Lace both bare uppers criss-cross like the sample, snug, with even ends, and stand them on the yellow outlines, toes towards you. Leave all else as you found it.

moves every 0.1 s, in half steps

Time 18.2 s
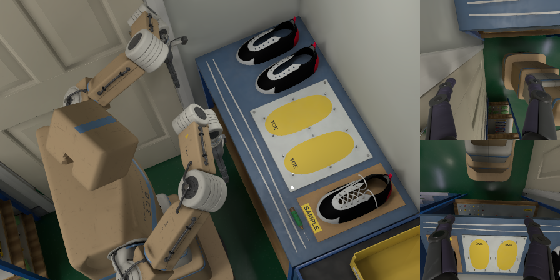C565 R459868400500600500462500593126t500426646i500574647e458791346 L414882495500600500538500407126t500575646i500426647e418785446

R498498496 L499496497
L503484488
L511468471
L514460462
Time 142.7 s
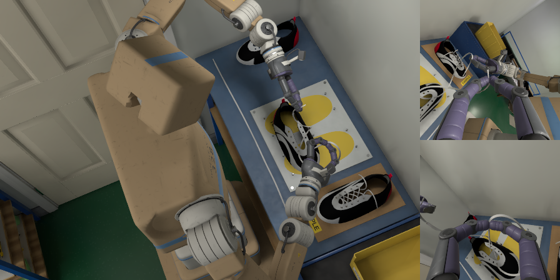C565 R542852403539519590572556458000t500492630i500505631e497841286 L519831420539534415466419452000t500505647i500493648e447782508

L444582423495486497500
L445588422494486499500
L451588428495484504500
L457586436496482510500e514580469
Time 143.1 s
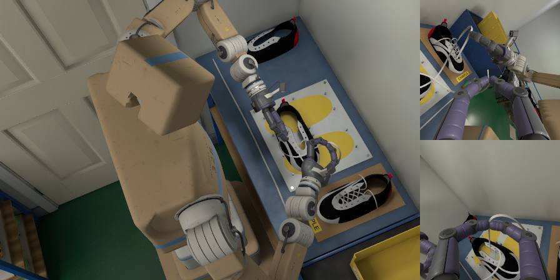C565 R542852403539519590572556458000t500492630i500505631e497841286 L509849406548532418472417452000t500505647i500493648e448798506

L459592440496482518500e514580462
L462596444495480523500e510582457
L466598449495478527500e506582452
L469598448496478530500
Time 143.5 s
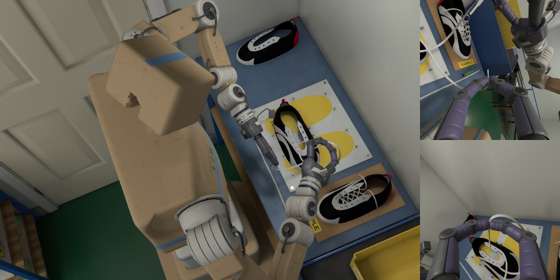C565 R542852403539519590572556458000t500492630i500505631e497841286 L502869395553538424494413452000t500505647i500493648e450815497

L476594448496480530500
L482586449495480527500
L490578447496480526500
L497570444497482524500
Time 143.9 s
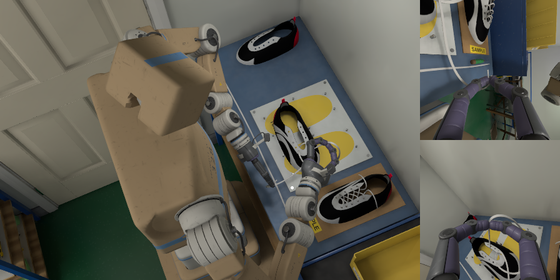C565 R542852403539519590572556458000t500492630i500505631e497841286 L499888384555546430517412456000t500505647i500493648e449830484

L504562444498484522500
L509556442496484521500
L513548445497488517500
L516542444498494511500
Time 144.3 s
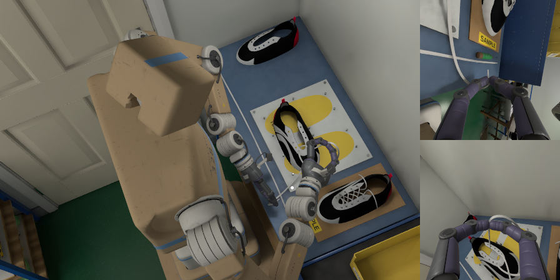C565 R542852403539519590572556458000t500492630i500505631e497841286 L502900372555552434533415460000t500505647i500493648e451838470

L518534443
L522524445502498501500
L521516450
L520510456t500487494i500521490
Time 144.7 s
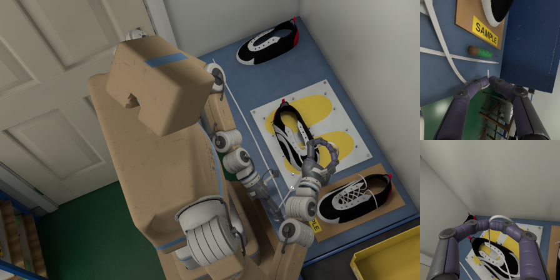C565 R542852403539519590572556458000t500492630i500505631e497841286 L506905361555553435534415460000t500505647i500493648e452841455

L512504472t500493496i500513493
L506500487t500505498i500499497
Lt500513499i500489498
L497496501t500514500i500487499
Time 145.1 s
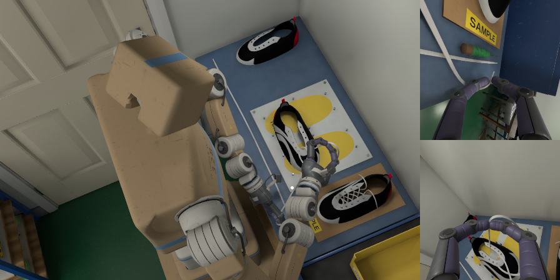C565 R542852403539519590572556458000t500492630i500505631e497841286 L508906358555553435534415460009t500514646i500488646e453842451

L496492500t500511500
L493484500t500504500i500495500
L486466501i500499500
L479446508t500499500
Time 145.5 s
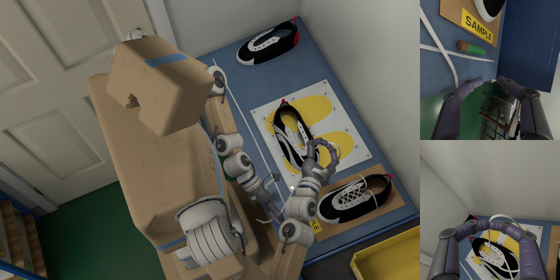C565 R542852403539519590572556458000t500492630i500505631e497841286 L506902358555553435535415460023t500520646i500481646e453841453

L477436530498500503500
L477432556496498510500
L479430581495498516500e507456600
L481430592493498519500e504446605
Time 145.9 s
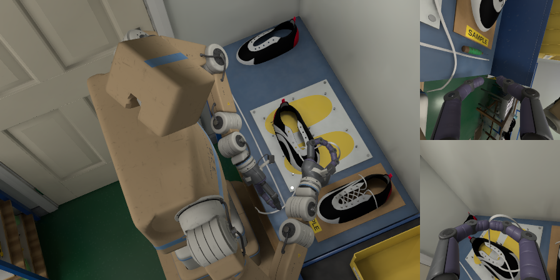C565 R542852403539519590572556458000t500492630i500505631e497841286 L502889368552555435540417462022t500520646i500481646e455835468

L486446573493498515500e498452581
L490464548495498511500
L494484522
L498494508
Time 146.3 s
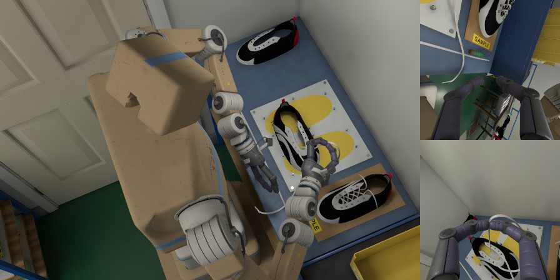C565 R542852403539519590572556458000t500492630i500505631e497841286 L500881379548558434548419465022t500520646i500481646e455828480

hold
hold
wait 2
L496498502
hold
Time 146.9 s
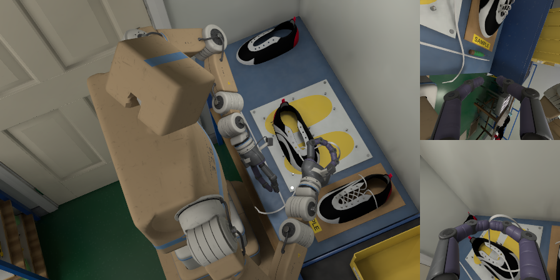C565 R542852403539519590572556458000t500492630i500505631e497841286 L500881379548558434548419465022t500520646i500481646e455828481

hold
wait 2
R503520511501498503500 L507504546501496514500t500498500i500502500
R509544524501496505500 L517510590502494527500t500495499i500508498
R515568537500492507500 L524512618504492535500t500498500i500503500
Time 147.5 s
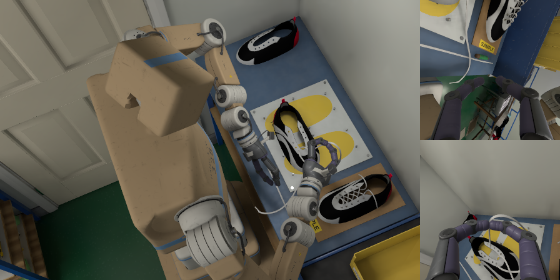C565 R543856405537519591571557459000t500492630i500505631e497842289 L502883388544562435555424465018t500518646i500483646e454824486

R514578542499492509500 L524512618505490538500t500501501i500499501
R512580538499492509500 L523510612504484543500t500502501
R510576534500494507500e514510553 L523510612504476547500
R504564524500496504500e510508546 L524510613505470550500
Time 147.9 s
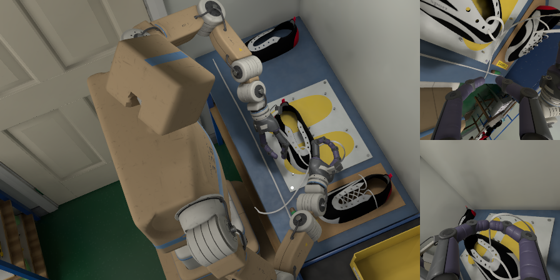C565 R546873413531520593570562464000t500492630i500505631e499844299 L507886412531575442578445471019t500518646i500483647e455812494

R499548513e501506533 L522510605504472547500
R496528507 L516504570502482532500
R496512502 L504500528501492514500
hold
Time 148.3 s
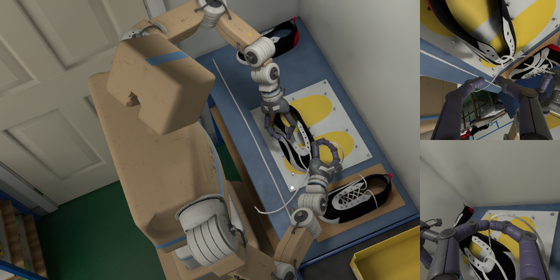C565 R546880416530521593570562464000t500492630i500505631e499845304 L511888427521582446592465482019t500518646i500482647e457807496

hold
hold
hold
hold
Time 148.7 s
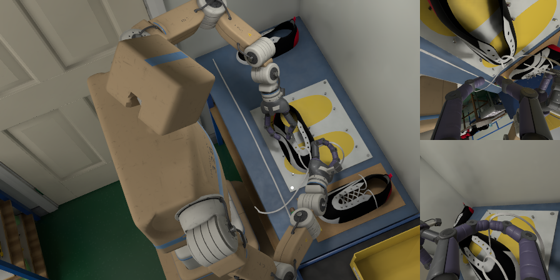C565 R546880416530521593569562464000t500492630i500505631e499846304 L511888426521582447592465482019t500518646i500482647e457807496

R491510506497516501500 L498498499
R485520512492530502500
R479526515491538504500
R481522512492534502500
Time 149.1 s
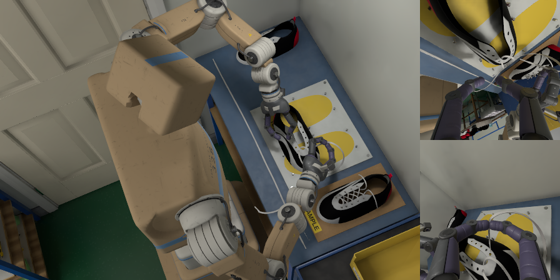C565 R545884418544525586562561450000t500492630i500505631e491850308 L511888426521582447592465482019t500518646i500482647e457807496

R486514508495522501500
hold
hold
hold
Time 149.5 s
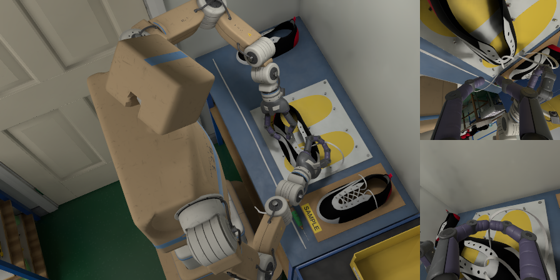C565 R544886419552528581556560443000t500492630i500505631e486852312 L511888427521582447592465482019t500518646i500482647e457807496

hold
hold
R494500499
R491504499
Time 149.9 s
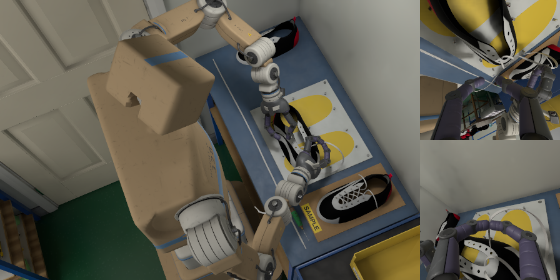C565 R543886419552528581556560443000t500492630i500505631e485852312 L511888426521582447592465482019t500518646i500482647e457807496

R492504498
hold
hold
R498496499
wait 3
R501496498
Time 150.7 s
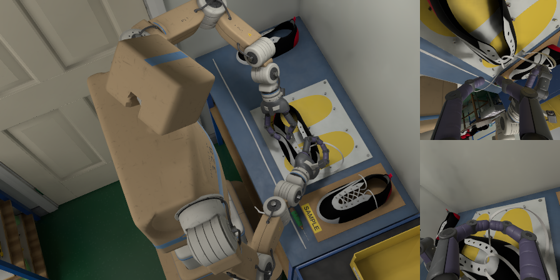C565 R542887419552528581556560443000t500492630i500505631e485852312 L511888426521582447592465482019t500518646i500482647e457807496

R502494497
R500498496
R495504497
R491510499
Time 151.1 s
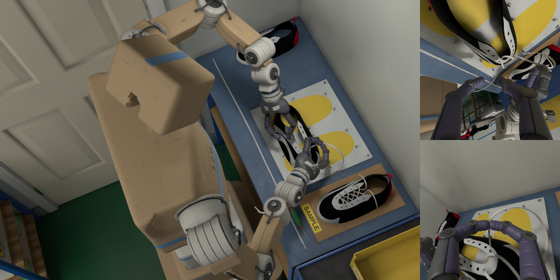C565 R543887418552528581556560443000t500492630i500505631e485852311 L511888426521582447592465482019t500518646i500482647e457807496

R489512503
R492508502
hold
hold
hold
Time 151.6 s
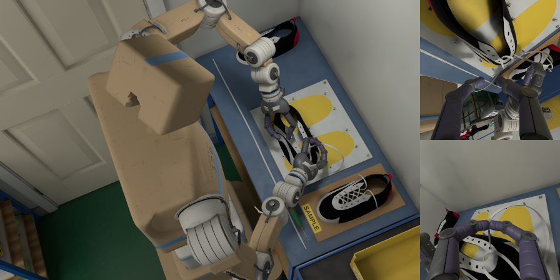C565 R541890419552528581556560443000t500492630i500505631e484852313 L511888426521582447592465482019t500518646i500482647e457807496

R492502498
R488506497499502502500
R487512499496504510500
R488514500496508518500
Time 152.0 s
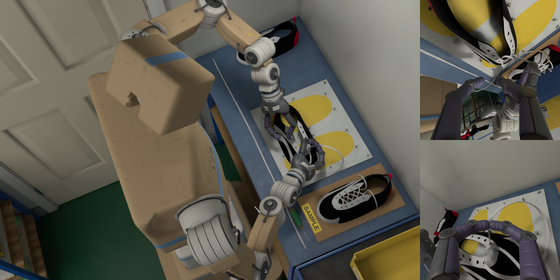C565 R539892419552531579552562441000t500492630i500505631e482853313 L511888426521582447592465482019t500518646i500482647e457807496

R489516503496508518500e498502511
R486516503497504512500
R486516503497502505500
R484514504498502503500
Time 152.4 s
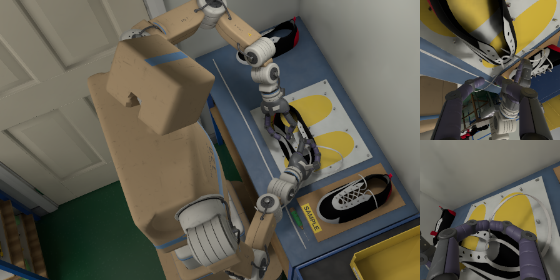C565 R537896420552537577545564438000t500492630i500505631e481853315 L511888426521582447592465482019t500518646i500482647e457807496

R486512503496506514500
R493512500493510526500
R501512498490514539500e488500523
R504508498487516544500e481500535
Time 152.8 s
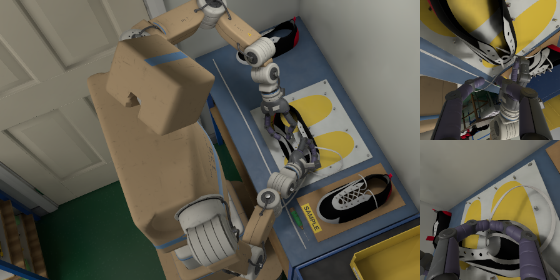C565 R536899420549551571526569432000t500492630i500505631e479853318 L511888426521582447592465482019t500518646i500482647e457807496

R502506497489514538500e477500538
R502502497493510526500
R502500497496506514500e490500520
hold
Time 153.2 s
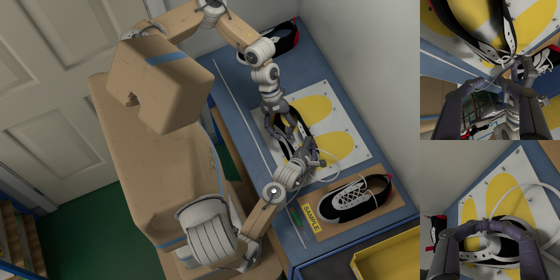C565 R537901419544562565510569428000t500492630i500505631e475854324 L511888426521582447592465482019t500518646i500482647e457807496

hold
hold
hold
L507496493523522486500
L516496486544546471500
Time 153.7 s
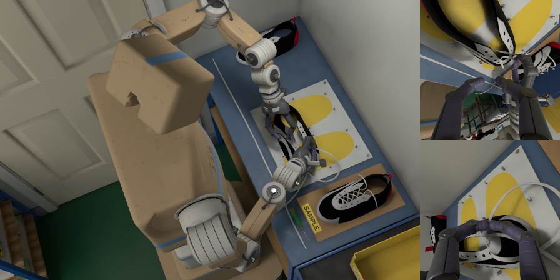C565 R537901420544562565510569428000t500492630i500505631e475854324 L511888426521584450590463476019t500518646i500482647e459806495

L522494479561566458500
L524496480569574453500
L519496484560564459500e557462441
R497498498 L512496488544544471500
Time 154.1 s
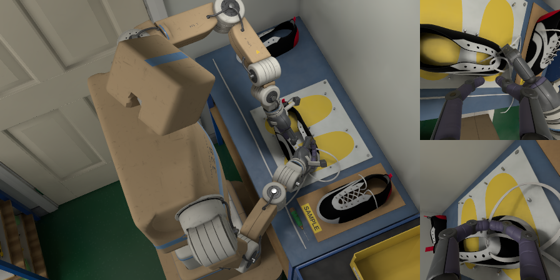C565 R537901419544562565510569428000t500492630i500505631e475854324 L516888423532592478549464421019t500518646i500482647e471798484

L506496494524524484500
L499498497509508494500
hold
hold
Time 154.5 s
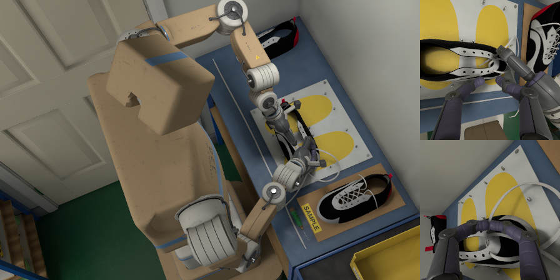C565 R537901419544562565510569428000t500492630i500505631e475853324 L517888423536592482542467415019t500518646i500482647e473797480

hold
hold
hold
L499496497
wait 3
R492498498
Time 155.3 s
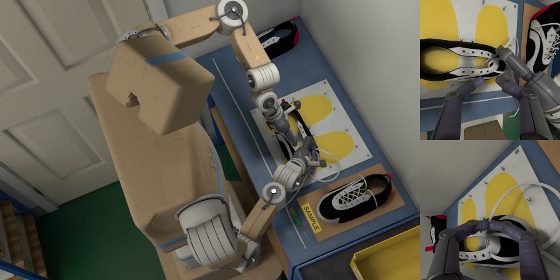C565 R537901419544562565510569428000t500492630i500505631e475853324 L517888423536592482542467415019t500518646i500482647e474797480

R488498497e486502503
hold
hold
R498498499 L498498499
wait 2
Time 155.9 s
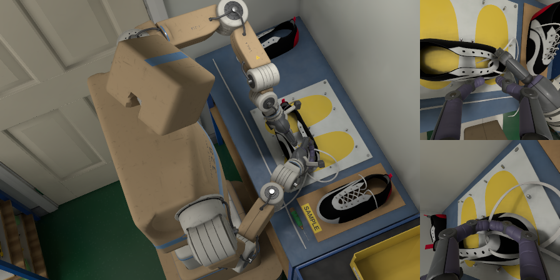C565 R535901419544562565510569428000t500492630i500505631e473854324 L517888423536592482542467415019t500518646i500482647e474797480

L507502523489516503500t500502500i500498500
L516506547476530504500
L520516566469530509500i500498500
L518522563468524511500
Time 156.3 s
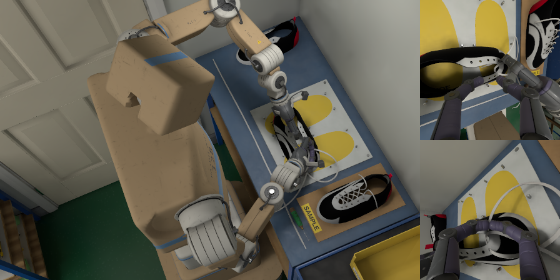C565 R535901419544562565510569428000t500492630i500505631e473854324 L520890430528590466531458415023t500520646i500481647e468797488

L512516542477514507500
L505506522488506504500
hold
hold
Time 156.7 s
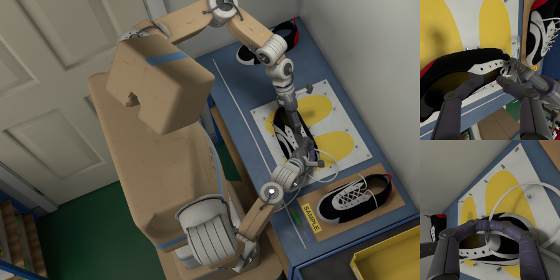C565 R535901419544562565510569428000t500492630i500505631e473854324 L522892436521586454527450418023t500520646i500480647e466799490

hold
hold
L499510497498502499500
L499524497495504497500
L500534496493504496500
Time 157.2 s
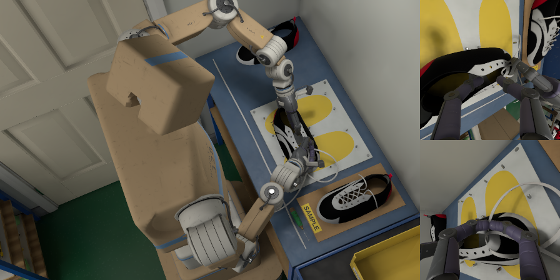C565 R535901419544562565510569428000t500492630i500505631e473854324 L522895436521585452526448419023t500520646i500480647e466802489

L500538496491504495500
L502534492490506494500
L504528490491508492500
L506518487490510489500
